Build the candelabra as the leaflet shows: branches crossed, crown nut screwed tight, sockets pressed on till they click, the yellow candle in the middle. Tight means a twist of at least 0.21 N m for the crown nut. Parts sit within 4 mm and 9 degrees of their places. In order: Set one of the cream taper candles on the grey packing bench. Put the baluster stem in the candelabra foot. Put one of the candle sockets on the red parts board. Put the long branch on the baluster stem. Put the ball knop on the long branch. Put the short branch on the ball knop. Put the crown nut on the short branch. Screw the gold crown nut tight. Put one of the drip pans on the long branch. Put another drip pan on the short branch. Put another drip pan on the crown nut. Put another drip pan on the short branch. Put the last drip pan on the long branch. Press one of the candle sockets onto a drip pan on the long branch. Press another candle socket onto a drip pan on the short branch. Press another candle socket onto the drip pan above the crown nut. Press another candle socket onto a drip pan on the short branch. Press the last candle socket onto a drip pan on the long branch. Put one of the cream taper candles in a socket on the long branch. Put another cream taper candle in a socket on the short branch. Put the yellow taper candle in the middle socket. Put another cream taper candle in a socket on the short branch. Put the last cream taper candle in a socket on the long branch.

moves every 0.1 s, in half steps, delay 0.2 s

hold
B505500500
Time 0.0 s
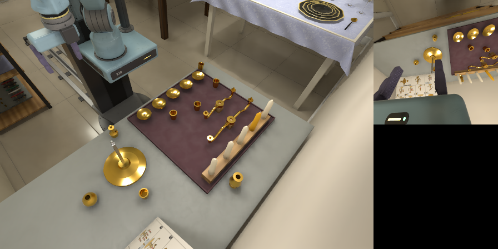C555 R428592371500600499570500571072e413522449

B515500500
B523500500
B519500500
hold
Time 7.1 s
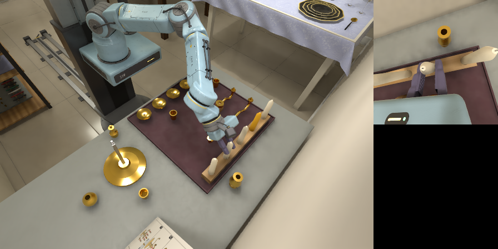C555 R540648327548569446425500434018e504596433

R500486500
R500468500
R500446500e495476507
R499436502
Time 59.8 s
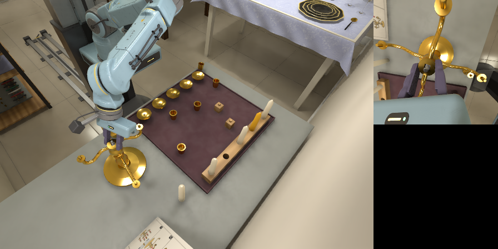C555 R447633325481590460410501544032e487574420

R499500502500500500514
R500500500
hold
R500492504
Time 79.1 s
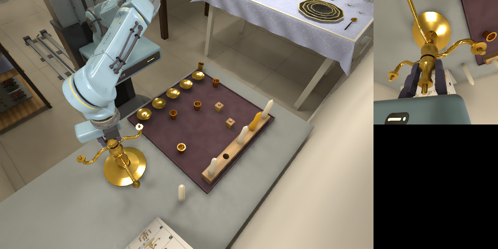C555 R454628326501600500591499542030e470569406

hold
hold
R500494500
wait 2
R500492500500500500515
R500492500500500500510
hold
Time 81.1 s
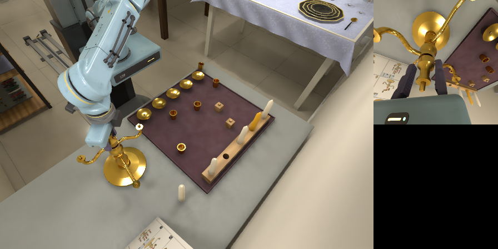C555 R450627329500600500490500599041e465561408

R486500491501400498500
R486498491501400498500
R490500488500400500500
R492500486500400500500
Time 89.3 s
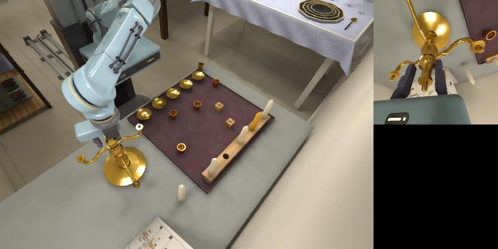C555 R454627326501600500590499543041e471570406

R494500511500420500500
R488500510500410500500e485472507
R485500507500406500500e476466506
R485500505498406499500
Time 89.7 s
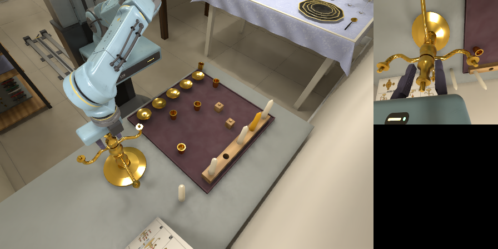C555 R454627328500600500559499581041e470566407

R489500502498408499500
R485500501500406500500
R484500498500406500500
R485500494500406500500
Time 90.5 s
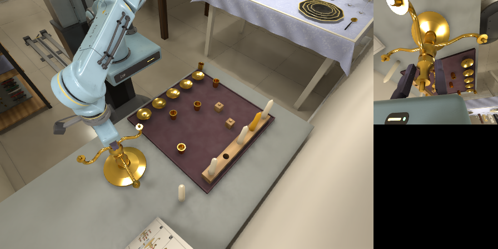C555 R447627328501600500427500569041e462561406

R496500481500396500500
R498500482500394500500
R504500484501394498500
R506498483501394498500
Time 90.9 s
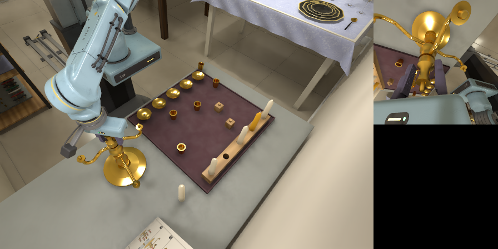C555 R446627324500600500400500498041e458561403

R508500484500394500500
R513502488500394500500
R516500491500392500500
R515500493500392500500
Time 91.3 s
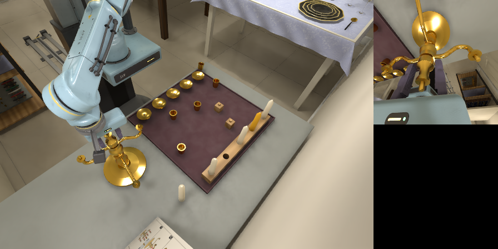C555 R448627321500600500433500426041e454562400

R516500497499394497500
R517500500501394498500
R516500504500394500500
R517502506500396500500
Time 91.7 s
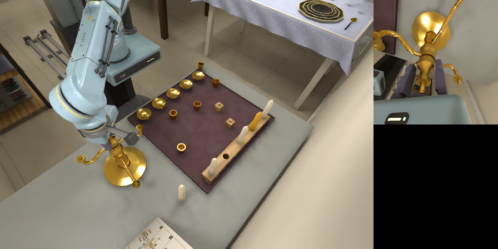C555 R451627320501600500508500400041e452561400

R515500512500398500500
R512498513500398500500
R510498514498398499500
R505500515498398499500
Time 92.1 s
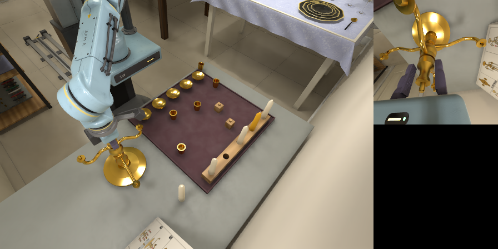C555 R455627322501600500577500437041e450558401

R503500516500408500500
R502500511500432500500
R500500506500454500500
R499500504500478500500
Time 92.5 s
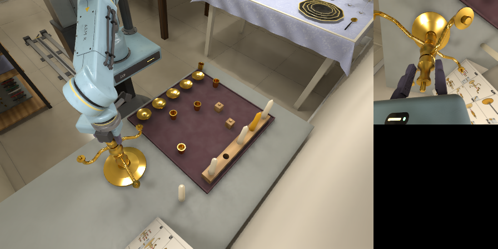C555 R456627325501600500600499503041e447555403

hold
hold
hold
hold
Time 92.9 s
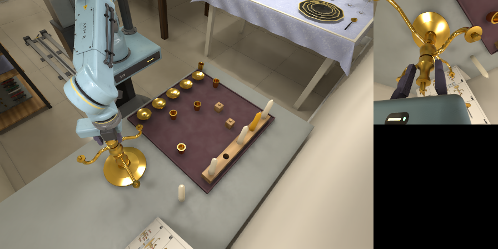C555 R455627325501600500598499517041e447554403

hold
R500504500
hold
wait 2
R496500499500500500493
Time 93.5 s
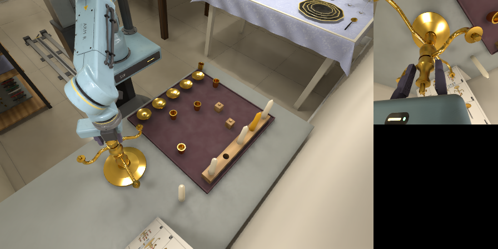C555 R456628325501600500598499517041e447554403

R494500498500500500460
hold
R500500500
hold
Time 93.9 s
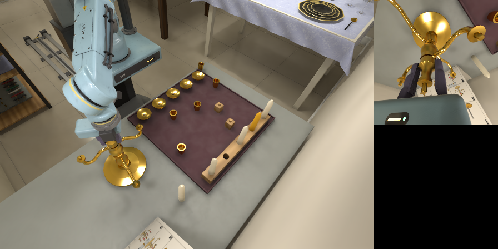C555 R455628325501600500598499517031e447554403

R500500500500504500500
R501500498500520500500
R500500496500540500500
R499500491500568500500
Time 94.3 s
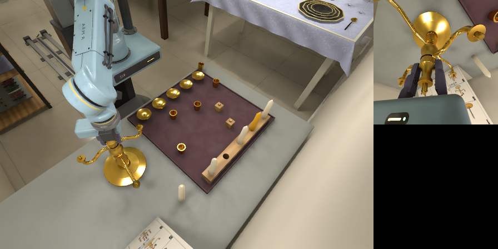C555 R455628325501600500599499511031e447555403

R498500489500588500500
R495500490502598501500
R493500489502602501500
R491500490502602501500
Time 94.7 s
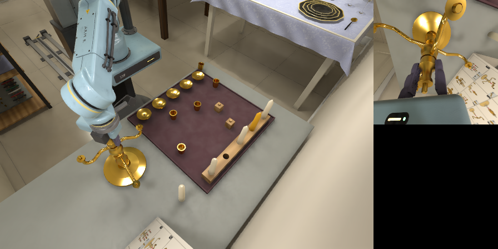C555 R454628323501600500587499451031e450558402

R488500493501602503500
R487500495501602503500
R486500497502602501500
R487500501502604501500
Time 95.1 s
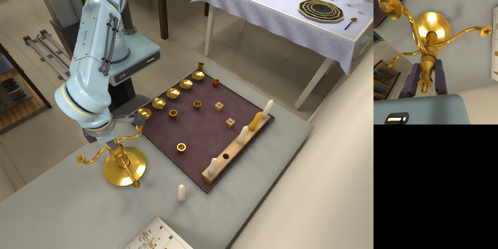C555 R452628321501600500527499404031e452560401

R486500503502606501500
R487500506502608501500
R488500508502608501500
R489500511502608501500
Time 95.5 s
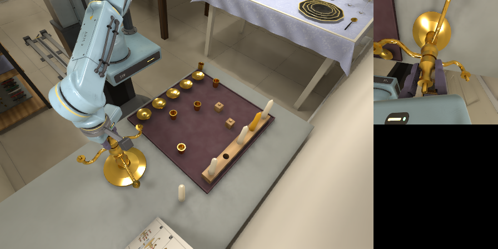C555 R449628321501600499449500414031e455562401

R493500512502608501500
R495500513502606501500
R497500514500602500500
R501500515500604500500
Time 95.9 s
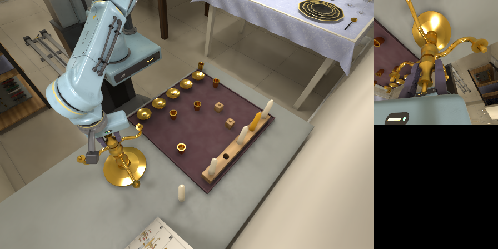C555 R447628324500600500402500478031e458562403

R503500514500604500500
R506500513500600500500
R507500511500598500500e524510509
R509500510500598500500
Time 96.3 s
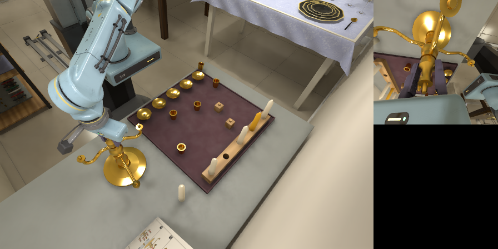C555 R448628327501600500416501554031e462562405

R510500508500598500500
R511500506500598500500
R512500502501596503500e520516503
R513500501501596503500e530530501
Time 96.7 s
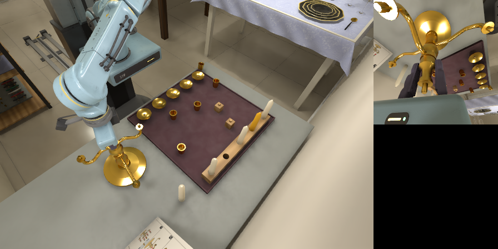C555 R450628328501600500475501597031e466564407

R511498498502594501500e522526500
R512498496502594501500e511516498
R510500495502594501500
R509500493500592500500
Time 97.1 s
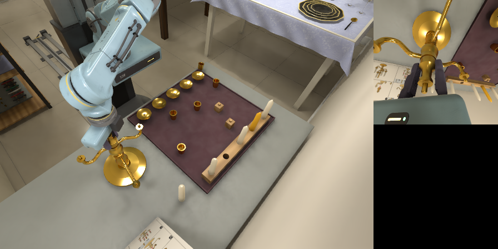C555 R453628328501600500546500589031e471569407

R507500492500586500500
R505500493500568500500
R502500494500546500500
hold
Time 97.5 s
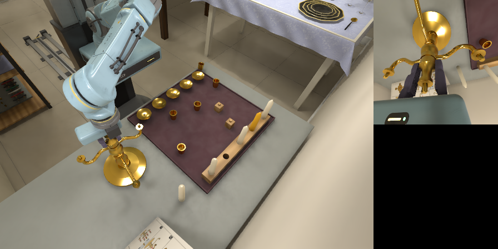C555 R454628326501600500589500546031e471570406

R500498500500504500500
hold
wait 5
R499496502500500500514
R499496502500500500510
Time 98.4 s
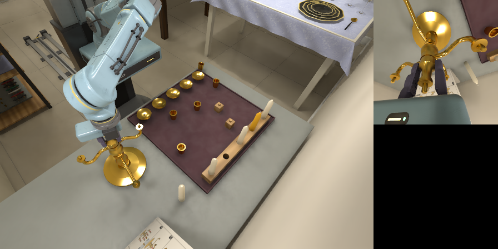C555 R454628326501600500593500537031e471570406

hold
hold
R500500500502494501500
R502500505500476500500
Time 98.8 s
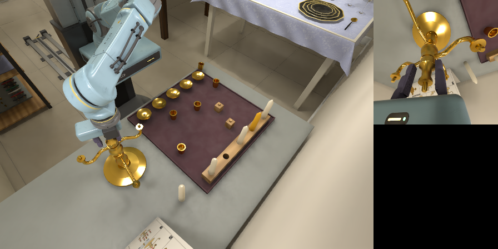C555 R454628326501600500593500537041e471570406

R501500509500452500500
R498500512500430500500
R492502510500418500500
R488500508500412500500
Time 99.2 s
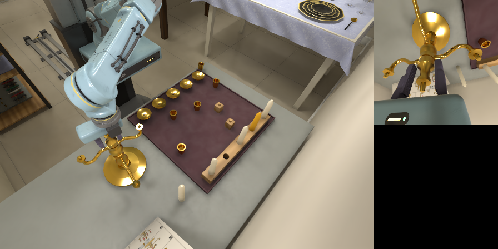C555 R454628328501600500575500566041e471569407

R486500508500410500500e481474504
R485500505500408500500e475472503
R484498503500408500500e481482499
R485500499500406500500e486490497
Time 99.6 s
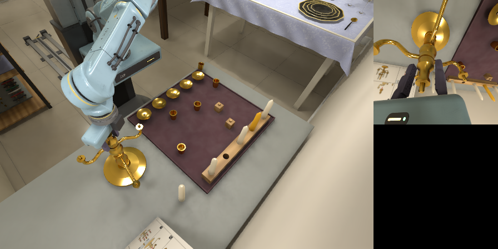C555 R451628329500600500516500599041e468564408

R484500496499406497500e485492494
R486500492499402497500
R486500491500402500500
R489500489500402500500
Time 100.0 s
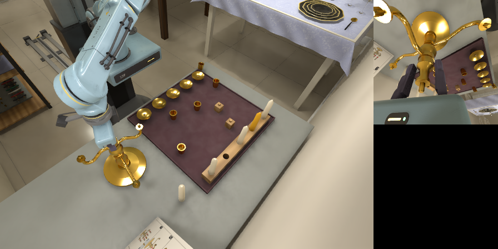C555 R448628329501600500446501584041e465562407

R490500486500400500500
R493500485500398500500
R496500483500396500500
R500500483501398498500
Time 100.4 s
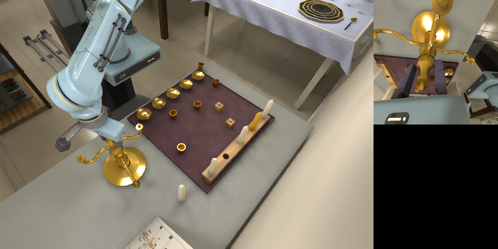C555 R446628326500600500403500523041e461562404

R504500482501398498500
R506500483498394499500
R511500487498392499500
R513500488500392500500
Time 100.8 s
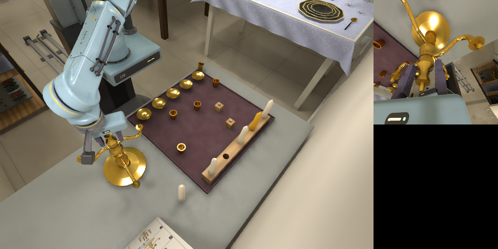C555 R447628322501600500416500446041e456562402

R514502490500392500500
R515502493500394500500
R516498497500394500500
R517498500500396500500
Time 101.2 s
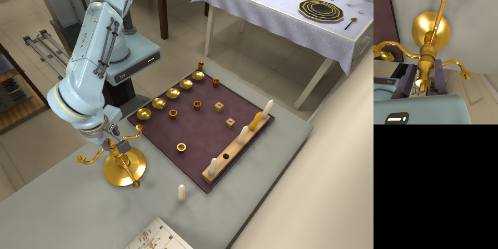C555 R450628320500600500483500402041e454562400

R518500504500396500500
R516502508500398500500
R513500511500398500500
R512500513500398500500
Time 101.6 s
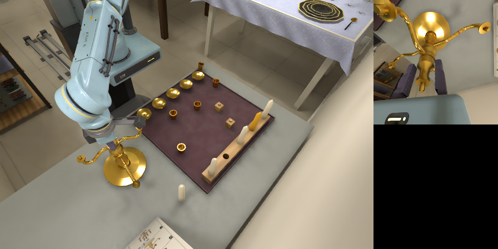C555 R454628321501600500558499419041e452561400

R510500514500396500500
R506500517500396500500
R501498515500412500500
R500500511500436500500
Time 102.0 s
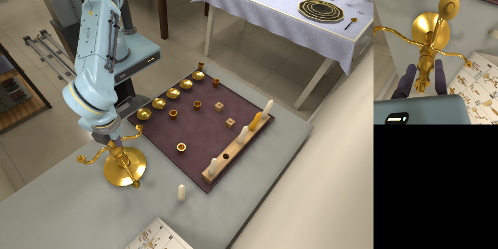C555 R456628324501600500599499484041e450557402

R500500506500460500500e487490501
hold
R499500502500498500500
R500502500
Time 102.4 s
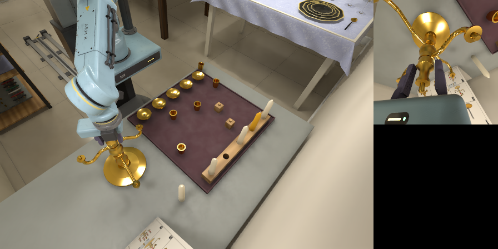C555 R455627325501600500599499517041e447555403

hold
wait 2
R500502500
hold
hold
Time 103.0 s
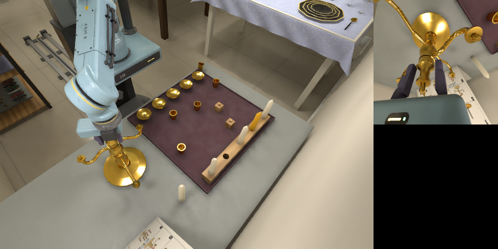C555 R455628325501600500599499517041e447555403

hold
R496500499500500500494
R493500497500500500460
hold
hold
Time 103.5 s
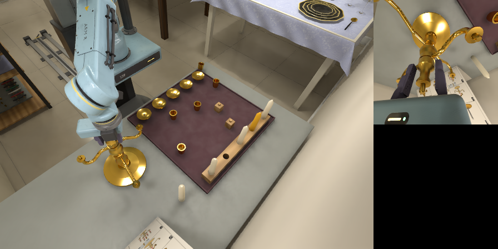C555 R455628325500600500599500517037e447555403

hold
R500500500500502500500
R499500497500520500500
R500500496500542500500
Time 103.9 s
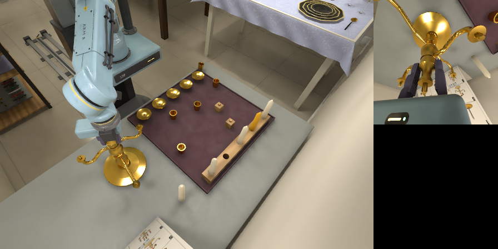C555 R455628325501600500599499517030e447555403

R499500491500566500500
R498502489500588500500
R494502487500598500500
R492502488500602500500
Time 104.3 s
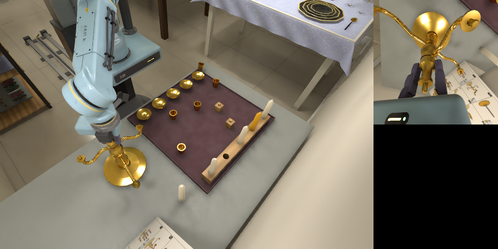C555 R455628324501600500598499478030e450557402

R489502489502604501500
R488502491502604501500
R487500495502604501500
R486500497501604503500
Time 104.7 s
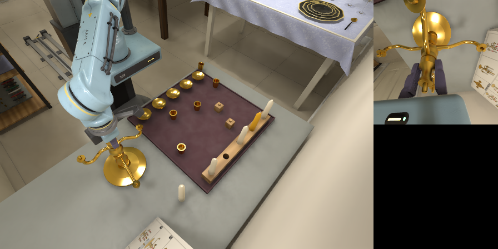C555 R453628321501600500554499416030e452560401

R485500501502604501500
R484500503502606501500
R485500505502606501500
R486500508502608501500
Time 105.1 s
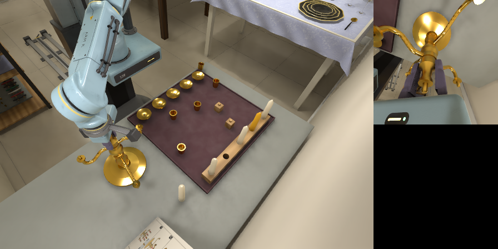C555 R450628321501600499477499403030e455562401

R489500511502608501500
R491500514502608501500
R492500514503606499500
R496500516503606499500
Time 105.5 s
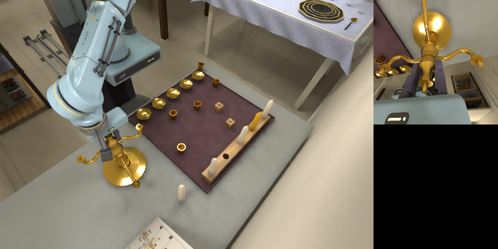C555 R448628322500600499413500450030e458562402

R499500515503602499500
R501500513500602500500
R504500512500600500500
R507500511500600500500e524508509
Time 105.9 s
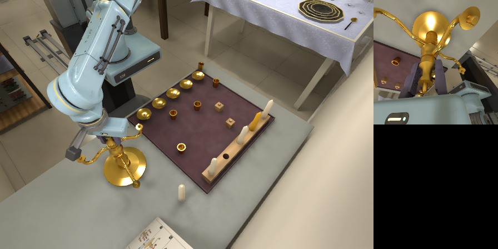C555 R447628325500600500404500527030e461562405

R509500510500600500500
R510500508500600500500
R511500506500596500500
R511500504500596500500e520516503
